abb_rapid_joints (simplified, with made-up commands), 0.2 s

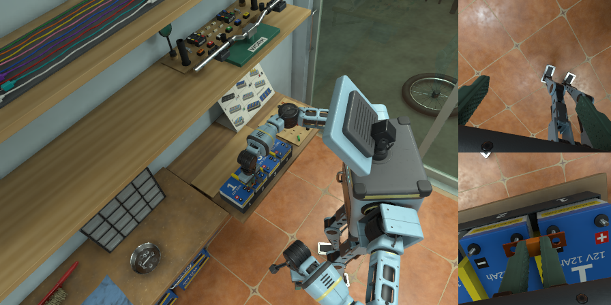R joints 99 16 -94 75 92 -87 94, 515 -67 142, 0 0 -100, 58 82 0, 15. L joints 115 81 -94 126 100 -99 -126, 312 381 229, 0 0 -100, 15 -99 0, 104. Torso joints 519. Base. Camera 357 728 1474, 17 -59 -79, -98 -10 -14
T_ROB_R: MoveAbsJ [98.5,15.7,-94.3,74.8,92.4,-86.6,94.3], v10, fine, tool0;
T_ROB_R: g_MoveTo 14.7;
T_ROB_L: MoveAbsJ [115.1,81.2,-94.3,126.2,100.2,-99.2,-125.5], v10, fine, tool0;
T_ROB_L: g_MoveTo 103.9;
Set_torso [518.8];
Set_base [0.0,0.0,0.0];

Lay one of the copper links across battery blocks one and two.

T_ROB_R: MoveAbsJ [97.9,15.6,-94.5,74.6,92.0,-86.1,94.5], v20, fine, tool0;
T_ROB_R: g_MoveTo 0.4;
Set_base [0.1,0.0,0.0];
